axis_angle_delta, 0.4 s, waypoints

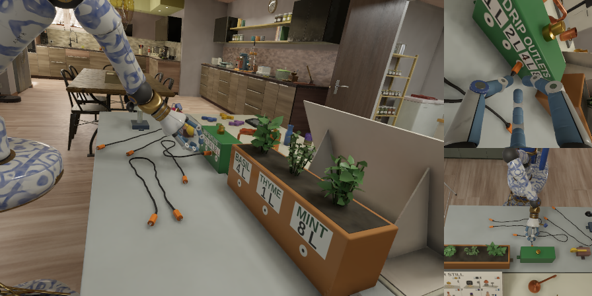R 619 146 82, 74 6 -67, 40 -84 36, 19, tips 0 -18 147, 14 8 146, -16 9 146. Base. Camera 487 -693 376, 24 91 -33, 97 -22 11

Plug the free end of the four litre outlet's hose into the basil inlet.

position: -1.3 -1.6 1.1; rotation: -0.05 -0.01 -1.00 27.4; gripper: 1.9; thumb: 0.0 0.0 0.0; index: 0.0 0.0 0.0; middle: 0.1 -0.1 0.0
base: 0.0 0.0 0.0
